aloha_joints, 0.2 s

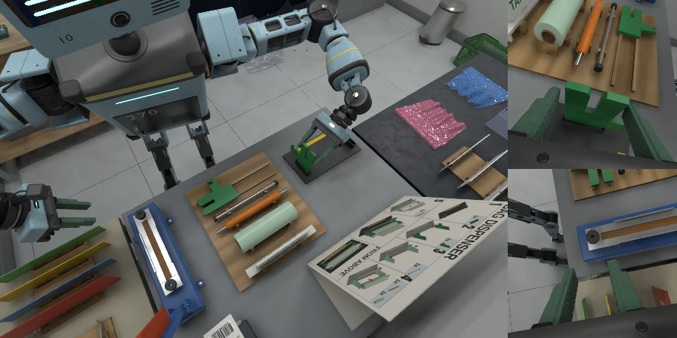R joints 123 62 -80 114 -58 83 -48, 420 -210 214, -10 49 -86, 98 21 0, 36. L joints 77 99 -65 106 -34 62 -86, 398 417 112, 23 -75 -62, -96 -29 0, 72. Torso joints 416. Base. Camera 736 94 758, -46 18 -87, 35 94 0
[1.352, 1.721, -1.134, 1.842, -0.601, 1.086, -1.501, 0.66, 2.149, 1.087, -1.398, 1.991, -1.005, 1.451, -0.830, 0.32, 0.416, 0.000, 0.000, 0.000]

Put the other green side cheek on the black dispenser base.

[1.352, 1.721, -1.134, 1.842, -0.601, 1.087, -1.500, 0.66, 2.149, 1.087, -1.398, 1.991, -1.005, 1.451, -0.830, 0.32, 0.416, 0.000, 0.000, 0.000]
